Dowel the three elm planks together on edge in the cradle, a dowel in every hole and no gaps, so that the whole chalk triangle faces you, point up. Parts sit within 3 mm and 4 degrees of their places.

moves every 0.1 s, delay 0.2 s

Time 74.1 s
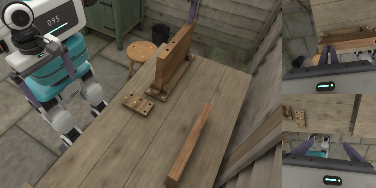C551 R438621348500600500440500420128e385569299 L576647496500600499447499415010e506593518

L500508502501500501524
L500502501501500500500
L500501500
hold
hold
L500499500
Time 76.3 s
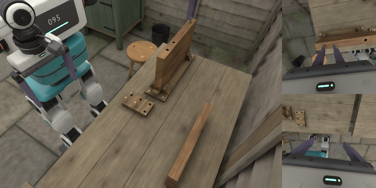C551 R439620348500600500440500420128e385568299 L573638491500600500447500415034e506591518

L499520503
L500523503
L500523504499500504500
L500523504
hold
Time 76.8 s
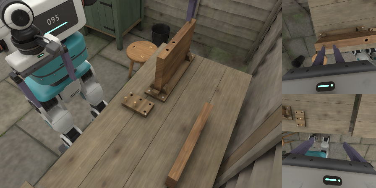C551 R438621348500600500440500420128e385569299 L573641491500600499447499415034e506592518

hold
hold
L500515502499500502500
L500509501500500501500
L500503500499500501500
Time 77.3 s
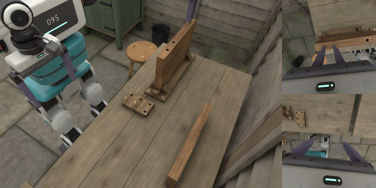C551 R438621348500600500440500420128e385569299 L573641491500600500447500415034e506592518

L500496499499500500500
L496487495
L490481489
L478486478
L468496469
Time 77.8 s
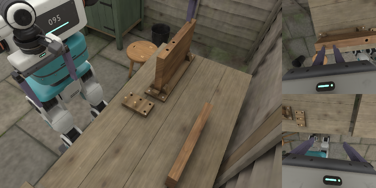C551 R439621349500600500440500420128e385569299 L572638490501600500447500415034e506591519

L464504464
L463509463
L463513463
L463514463
L463515463
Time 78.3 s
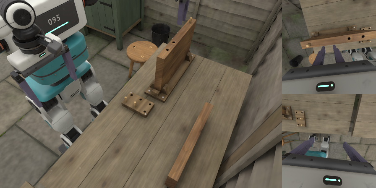C551 R439620349500600500440500420128e385569299 L555638472501600500447501415034e502593522

L463516463
L464517462
Re500500501 L464517463e510497489
L464518464
L465517464
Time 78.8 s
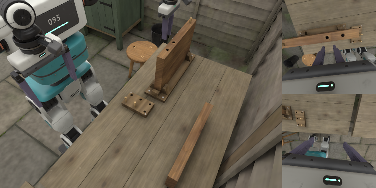C551 R439621349500600500440500420128e385569299 L535646453501600500447501415034e505593519

L464518464
L465519465
L466521465e518498471
L466522466
L467524466
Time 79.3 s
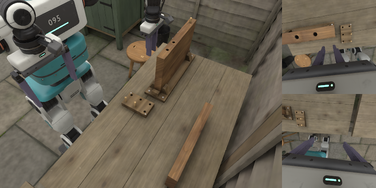C551 R439621349500600500440500420128e385569299 L516656433501600500447501415034e515592506

L468527467
L469530469
L471532471
L473536473
L476540476e504520461
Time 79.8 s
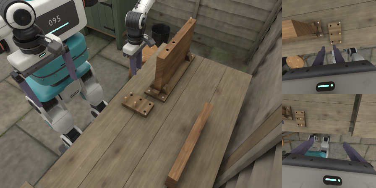C551 R439621349500600500440500420128e385569299 L498671416501600500447501415034e523597484

L481544480e501523468
L486547485e498525476
L491547491e496526484
L496544496e496522492
L499534499
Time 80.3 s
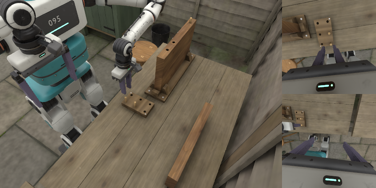C551 R439620349500600500440500420128e385569299 L487694405500600500447501415034e523610467

L501522499
L501510499
L500503500
hold
hold
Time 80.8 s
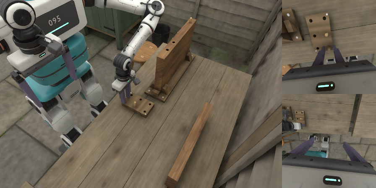C551 R439621349500600500440500420128e385569299 L487707404500600500447500416034e522616466

L500499500500499500465
hold
hold
hold
hold
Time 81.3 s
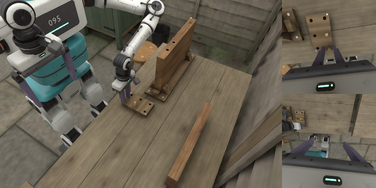C551 R439621349500600500440500420128e385569299 L487707404500600500447500415034e522616466

hold
L500499500
L500490500
L500478500
L501466500
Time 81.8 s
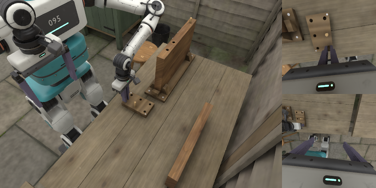C551 R439621349500600500440500420128e385569299 L487705404500600500447500415010e522615466

L502457502
L504451503e504474507
L507450505e503471509
L510451508e502471515
L514452511
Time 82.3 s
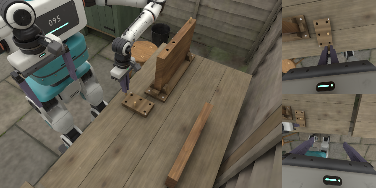C551 R439621349500600500440500420128e385569299 L489682405501600499447500415010e524603471

L518454514
L521456516
L525459518
L529463521
L532467523
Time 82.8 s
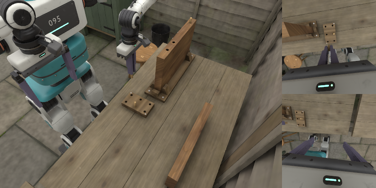C551 R439621349500600500440500420128e385569299 L499657413500600499447499415010e523591485

L534470525
L536473526
L537475527
L537477528e489495521
L538478528
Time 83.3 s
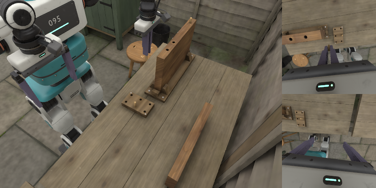C551 R439621349500600500440500420128e385569299 L517641427500600499447499415010e517588501

L538479528
L539480528
L540482529
L539485528
L533495524
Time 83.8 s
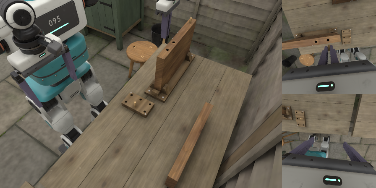C551 R439621349500600500440500420128e385569299 L538630442500600499447499415010e513587509

L526505518
L514509510
L505507503
hold
hold
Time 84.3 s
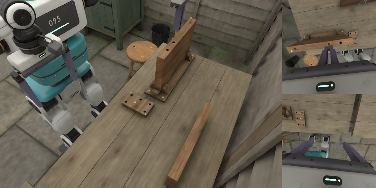C551 R439621349500600500440500420128e385569299 L550630450500600500447500415010e512589510

hold
L497508502
L495516503
L496519502500501500500
L499517500
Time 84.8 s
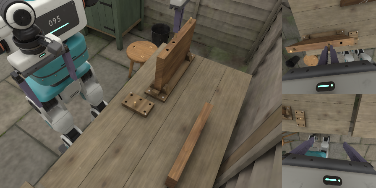C551 R439621349500600500440500420128e385569299 L549634451501600500447500415010e511590512

L500513499
L500511500
L500511501
L500514501501500501500
L500519502e499500501
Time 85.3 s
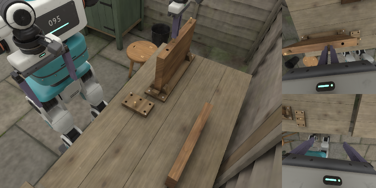C551 R439620349500600500440500420128e385569299 L548640451501600499447500415010e510591514

L501522502
L500524502
L500525502
L500523503501500502500
L500521503
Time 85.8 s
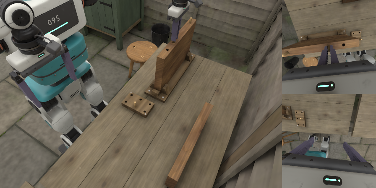C551 R438621349500600500440500420128e385569299 L549645451501600500447500415011e509592514

L500518503
hold
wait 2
L499507502501500501524
L499502501501500500500
L499500500
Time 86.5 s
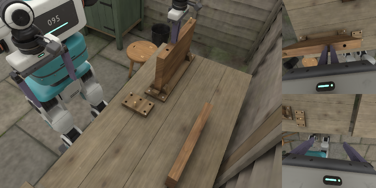C551 R438621348500600500440500420128e385569299 L549647451500600500447500415010e509592514

L499500500500500500500
hold
L500500500
hold
hold
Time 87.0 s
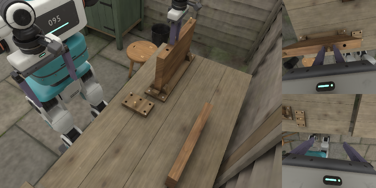C551 R439620349500600500440500420128e385569299 L548648451501600500447500415034e509592515

L500490500
L500480500
L499476498
L497480495501499501500
L494490490
L492500486
